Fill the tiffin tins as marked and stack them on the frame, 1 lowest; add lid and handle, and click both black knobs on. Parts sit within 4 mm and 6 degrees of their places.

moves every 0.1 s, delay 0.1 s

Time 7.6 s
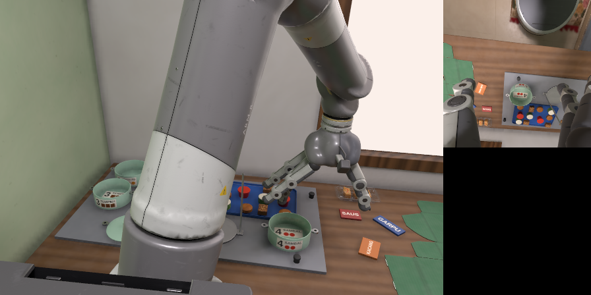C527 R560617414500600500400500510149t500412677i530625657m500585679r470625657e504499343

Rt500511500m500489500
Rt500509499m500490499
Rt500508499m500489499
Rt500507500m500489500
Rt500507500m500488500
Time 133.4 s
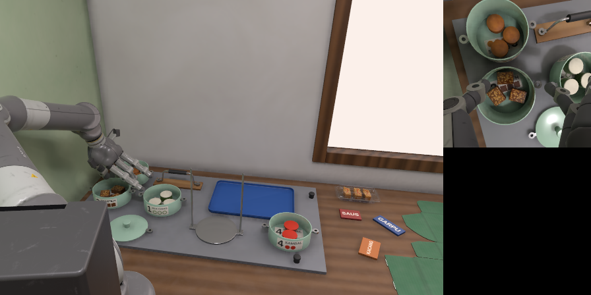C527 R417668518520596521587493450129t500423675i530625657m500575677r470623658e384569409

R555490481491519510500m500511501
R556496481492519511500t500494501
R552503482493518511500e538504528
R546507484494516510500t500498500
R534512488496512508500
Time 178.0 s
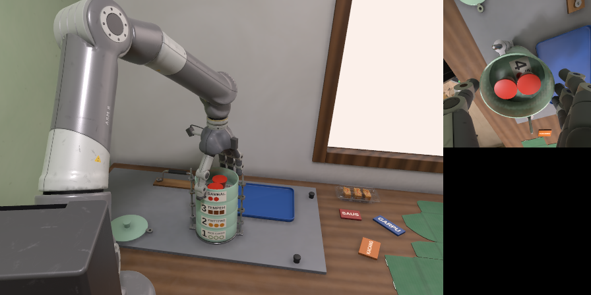C527 R499643475500600500552500585150t500412676i530600673m500586678r470600673e447526402

Rt500494500i500529483m500506500r500529484
Ri500518487r500519488
Ri500511492r500511492
Ri500504497
Ri500502499
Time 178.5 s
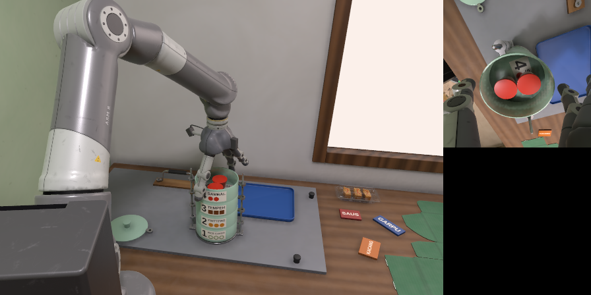C527 R499643475500600500552500585152t500407676i530624657m500591678r470624658e447526402

R497496500500499500500t500509500m500490500
R492487502500498500500t500512500m500487500
R481491506500495499500t500511500m500488500
R466507511501490499500t500509499m500488500
R454521514501486500500t500508499m500488500
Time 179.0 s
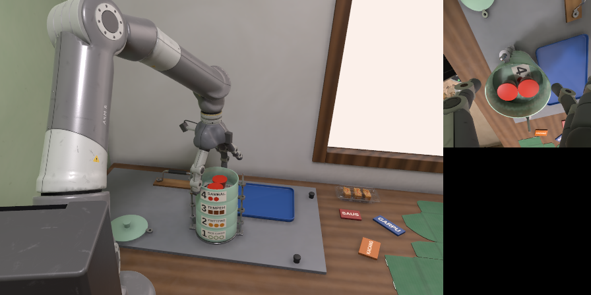C527 R488643479501600501542499591129t500421676i530625657m500574678r470624658e444525401

R450525513501485500500t500507499m500488500
R449525510501484499500t500507500m500488500
R448525505501484500500t500507500m500488500
R447526502501484500500t500508500m500488500
R448526499502484500500t500509500m500488500
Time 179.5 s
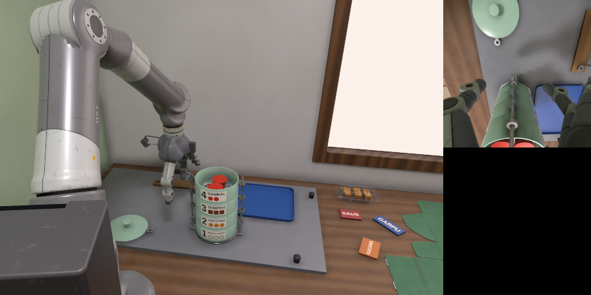C527 R462656483501600502516498599104t500430676i530625657m500557678r470624658e435528403

R448526496502485500500t500509500m500488500
R448525492501485500500t500509500m500488500
R450524489501485501500t500510500m500488500e481510507
R454523487502485501500t500510500m500488500
R462521487501488500500t500510500m500488500
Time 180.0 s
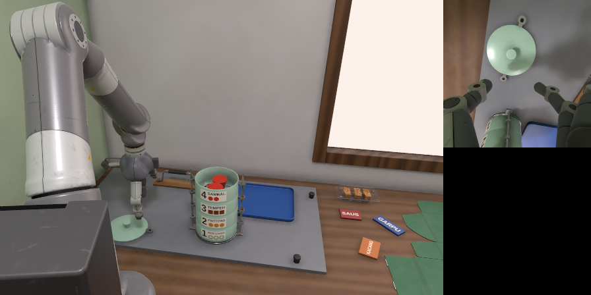C527 R434669478500600505486495599074t500443676i530625657m500540678r470624658e426530403

R473519490501492500500t500510500m500490500
R484514494501495501500t500511500m500495500
R495506497t500512500m500497500
Rt500512500m500498500
Rt500512500
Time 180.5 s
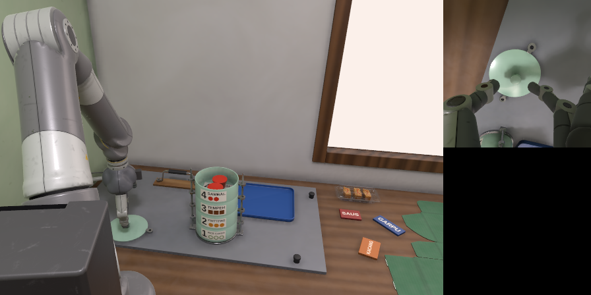C527 R426675476499600506478494597050t500458676i530625657m500530678r470624658e424531404

Rt500501500
Rt500510497i500498502m500483495r500499501
Rt500505500i500500499m500500501r500501499
R500506499500498500500m500503501
R500515498500493500500t500502500i500501499m500502501
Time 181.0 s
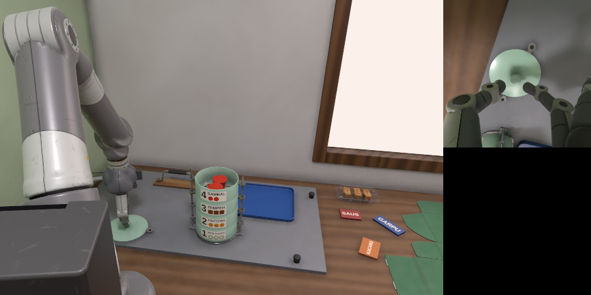C527 R426677475499600505475495597037t500467676i530621660m500527678r470623658e424531404

R500520498500493500500t500501500i500505496m500504500
R500520498t500501500i500505496r500502498
R501515498500499500500i500503497
hold
R500501499
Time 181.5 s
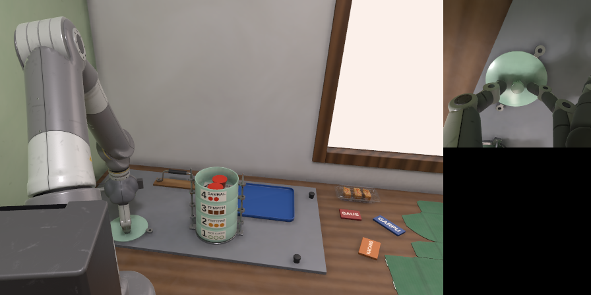C527 R426684475498600505471495595038t500468675i530623659m500529678r470623659e425535409

Rt500507500m500492500r500502498
Rt500511500m500489500
Rt500511500m500489500
Rt500504500m500500499
Rt500504497i500501499m500489495r500501499
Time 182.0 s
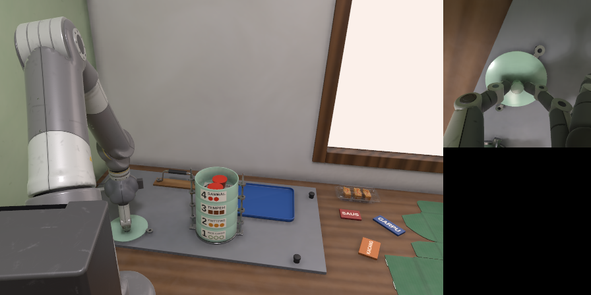C527 R426684475498600505471495595023t500476676i530622660m500522678r470622659e424535409

Rt500513494i500498502m500475489r500497502
Rt500519491i500494505m500466484r500493505
Ri500492506m500469486r500492506
Rt500521491i500491506m500468485r500495504
Ri500493505r500498501
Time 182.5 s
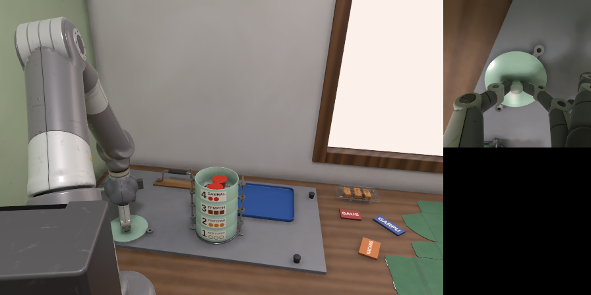C527 R426684475498600505471495595019t500477674i530611667m500519677r470609670e424536409

Ri500492505
Ri500492505r500499500
Rr500495503
Ri500494503r500493504
hold
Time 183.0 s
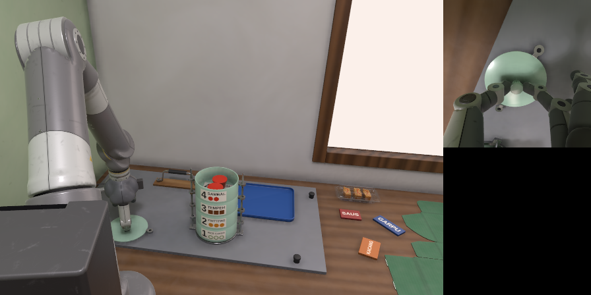C527 R426684475498600505471495595019t500477674i530602673m500519677r470604672e425536409

R501495499i500496502r500495503
R502485498i500495502r500496502
R507474494
R514465489
R521459485500499500500i500497501r500498501
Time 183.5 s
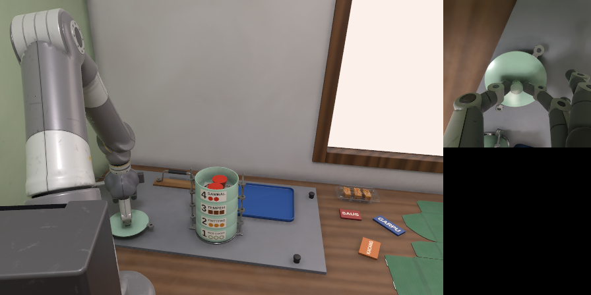C527 R429674473498600505470495595019t500477674i530596676m500519677r470599675e427529402

R525453483
R527450483500499500500
R528450483
R531451484499499499500
R534451487499499499500
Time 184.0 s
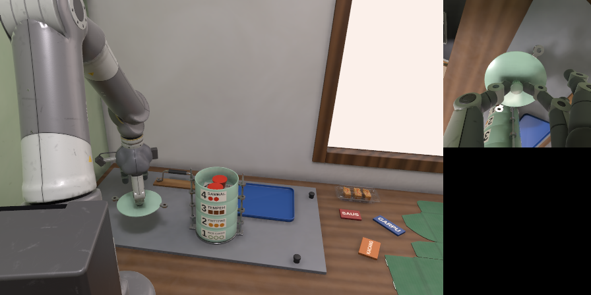C527 R446644464498600506468494595019t500477674i530594676m500519677r470598676e438515381

R536453490499499500500
R539455494
R543459499
R548464503499499499500
R551472509
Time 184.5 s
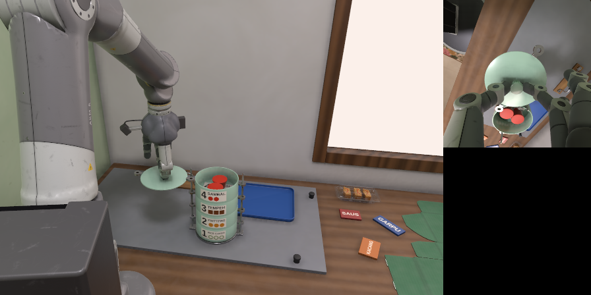C527 R470622464498600505466494594019t500477674i530594676m500519677r470598676e446511370

R554482516500499500500
R553492520500499500500e505515544
R549501522
R541505521
R533507516
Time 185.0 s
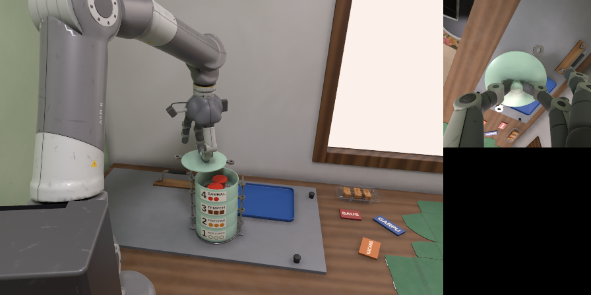C527 R494619475498600504465495594019t500477674i530594676m500519677r470598676e450517387

R521505510
R508503503
hold
hold
hold
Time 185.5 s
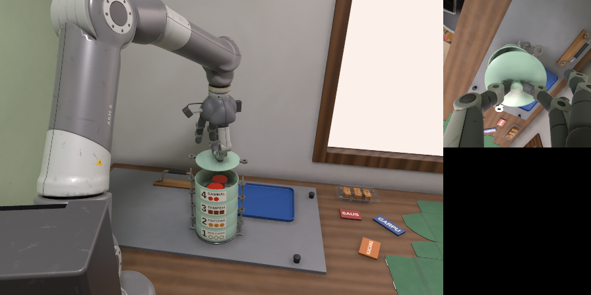C527 R499621478498600505466495594019t500477674i530594676m500519677r470598676e452520392

R498507494
R497514490500501500500
R498514491
R499512495
R500510498
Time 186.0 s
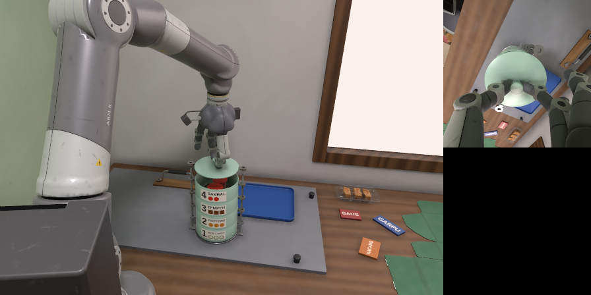C527 R498627476498600505466495594019t500477674i530594676m500519677r470598676e452519391

R500509499
R500510498
R500512498
R501513498
R500513498t500516494m500476490r500499500
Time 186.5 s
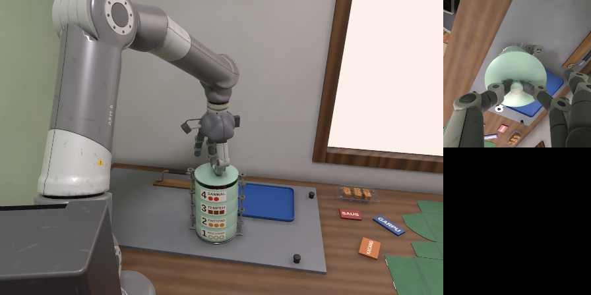C527 R498633475498600505466495594019t500477674i530594676m500519677r470598676e452521393

R500508498t500506498m500492497
Rt500499500m500501500r500501500
R500501499t500498500m500502500r500501500
R500501499t500496500m500502500
hold
Rm500501500
Rt500498500
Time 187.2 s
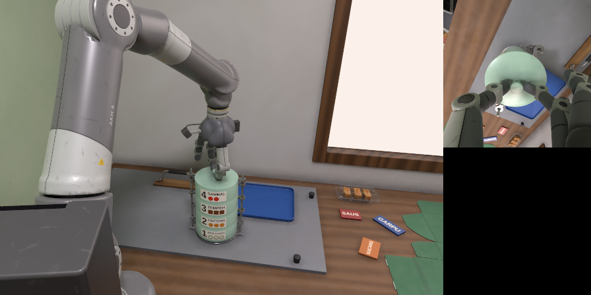C527 R498635475498600505466495594027t500473674i530594676m500523677r470598676e452521394

Rt500498500
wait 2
R499485501t500498501i500530481r500526482
R496472507500501500500t500503500i500526484m500493498r500523485
R487477523501502500500t500509498i500515491m500485495r500512492
R479493540502504500500t500500501i500510492m500503501r500509492
R474511550503508501500
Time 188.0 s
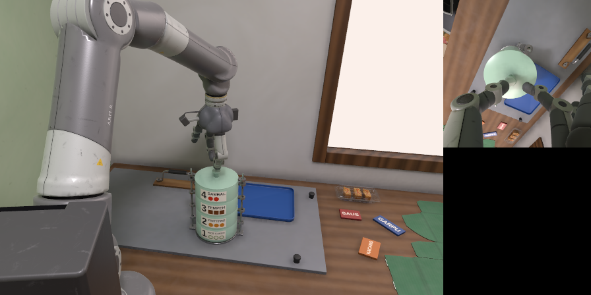C527 R493626485498600506470493595014t500477674i530618662m500514674r470617663e450522396

R473521550505511501500
R472529547506512501500
R472534545507512501500e485532538
R471538544507512501500
R472539543507512500500
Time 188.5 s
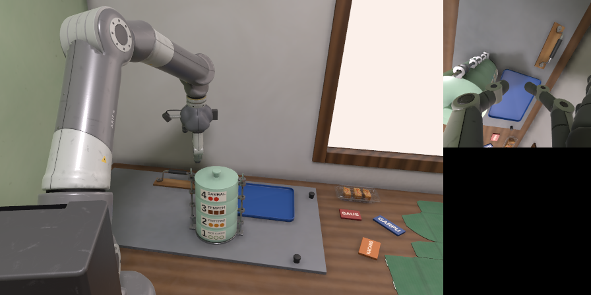C527 R479640510498599514489486598029t500473676i530624657m500525678r470624657e443536414

R473538542507512500500m500501500
R474537543507512500500
R475536543507512499500
R478534540507511499500
R483529531505506499500
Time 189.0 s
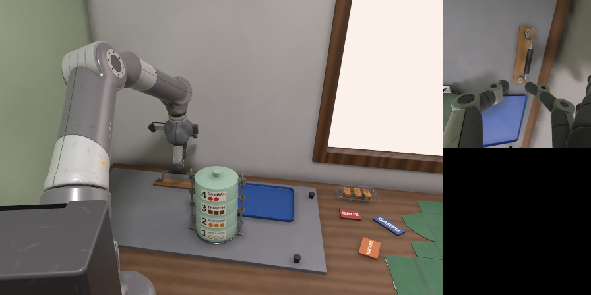C527 R464660534503597524512476596030t500472676i530624657m500526678r470624657e435556428

R491523520503502499500
R496513509
hold
hold
hold
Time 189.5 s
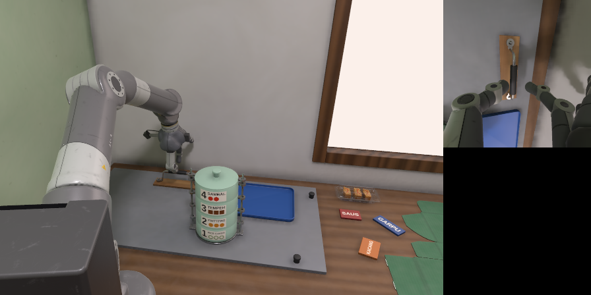C527 R460668542505596527515473595030t500472676i530624657m500526678r470624657e433563432

R501511499
R501520499
R501521498
R500516498
R500509498
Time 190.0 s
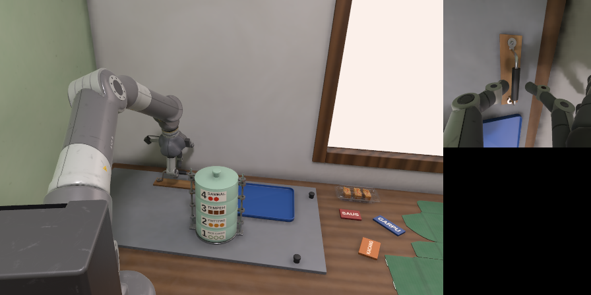C527 R460675542505596527515473595030t500472676i530624657m500526678r470624657e434567433

hold
hold
Rt500503500m500496500
Rt500504500
Rt500504500m500496500
Rt500504500m500496500
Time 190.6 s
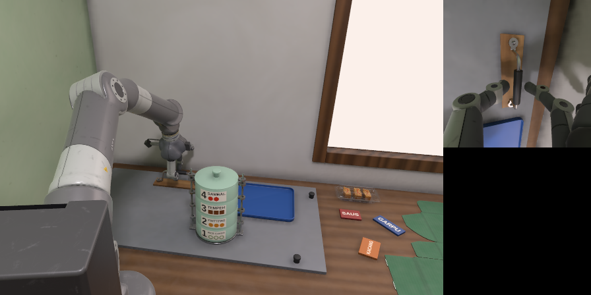C527 R460676542505596527515472595025t500475676i530624657m500523678r470624657e434567434

Rt500504500m500496500
Rt500504500m500496500
Rt500504500m500496500
Rt500504500m500496500
Rt500504500m500495500
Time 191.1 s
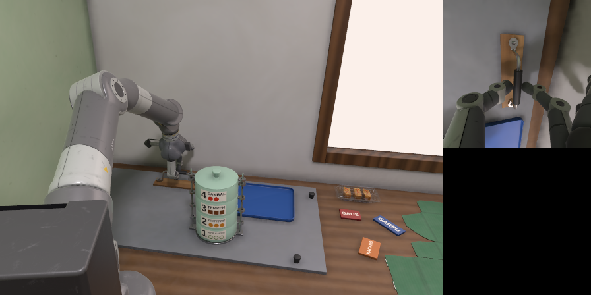C527 R460676542505596527515472595013t500481676i530624657m500517678r470624657e434567434

Rt500502500m500496499
Rt500507497i500495504m500487494r500497503
Rt500513494i500493506m500478489r500494505
Rt500516493i500492506m500475488r500493506
Rt500516493i500492506r500492506
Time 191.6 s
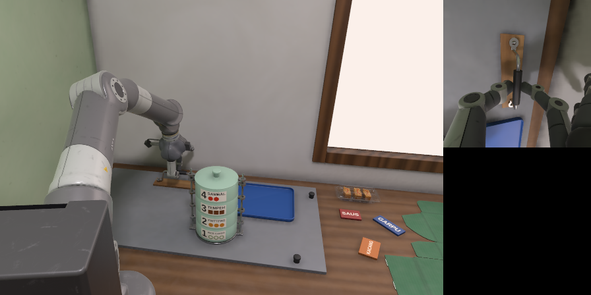C527 R460676542505596527515472595009t500482675i530617663m500515677r470619662e434567434

Ri500492506r500492506
Ri500492505r500492506
Ri500492505r500492505
Ri500492505r500492505
Ri500492505r500492505
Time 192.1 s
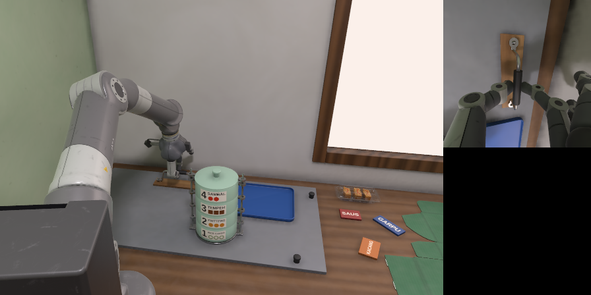C527 R460676542505596527515472595009t500482675i530607670m500515677r470608669e434567434

R500498498i500492505r500492505
R501490498i500491504r500492504
R503480496r500493504
R512473487i500495502r500494503
R522470478
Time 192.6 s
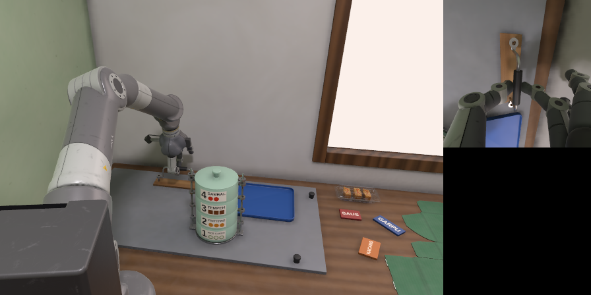C527 R463667538505596528515472595009t500482675i530595676m500515677r470597676e435561431

R531468471e510477488
R534466466e511475485
R533465463e512473482
R531464461
R529465459
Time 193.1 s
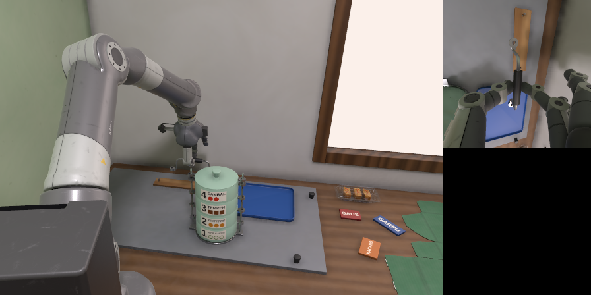C527 R481648520505596528515471595009t500482675i530594676m500515677r470595676e441541418

R526465458
R523464456
R521464455
R519465454
R516466453
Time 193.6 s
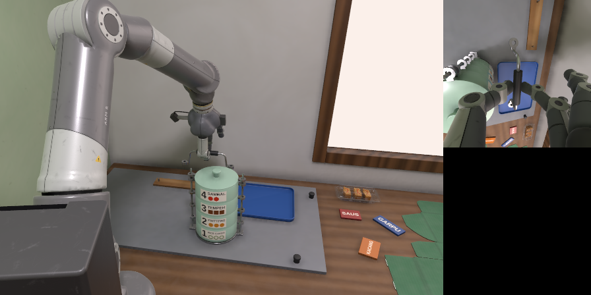C527 R493631499505596528515471595009t500482675i530594676m500515677r470595676e446523397

R514467454
R511469458
R509475465
R506482473
R503490485
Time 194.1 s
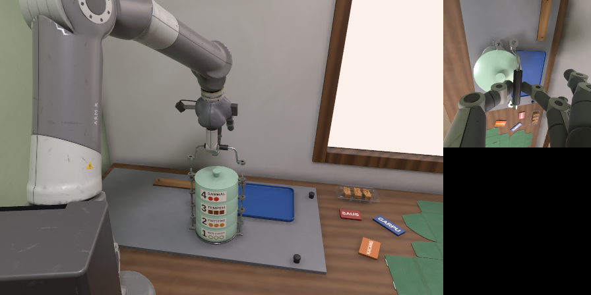C527 R499616479505596528515471595009t500482675i530594676m500515677r470595676e448513377

hold
hold
hold
R500506494498500500500
R499512490
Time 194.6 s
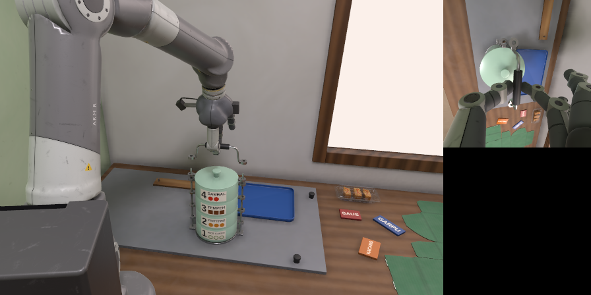C527 R499617476505597526515474595009t500482675i530594676m500515677r470595676e448513377

R499514493499500500500
R499511496
R499510498
R500509498
R500508498
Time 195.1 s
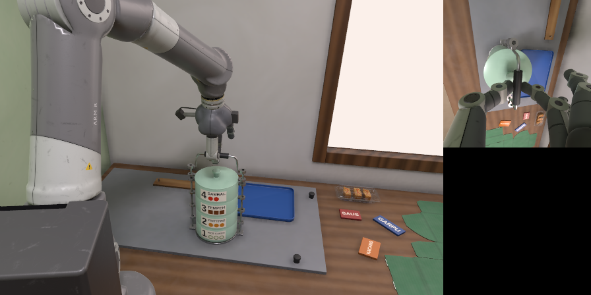C527 R498623475505597525515474595009t500482675i530594676m500515677r470595676e448514378

R500508498
R500510499
R500510499t500512495m500482492
R500506499t500504499m500494498
R500502498t500499500m500501500
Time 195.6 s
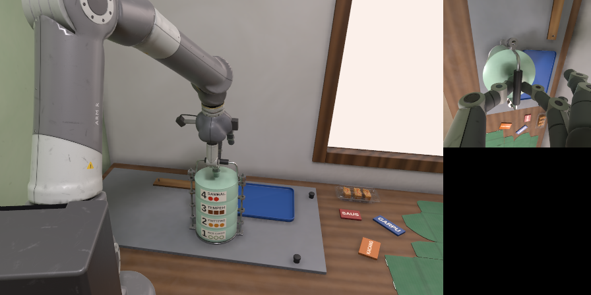C527 R499627475505597525515474596010t500482675i530594676m500515677r470595676e449514380

Rt500498500m500502500
R500501499t500496500m500502500
Rt500495500m500503500
Rt500494500i500514493m500505500r500514492
Ri500517491r500517491
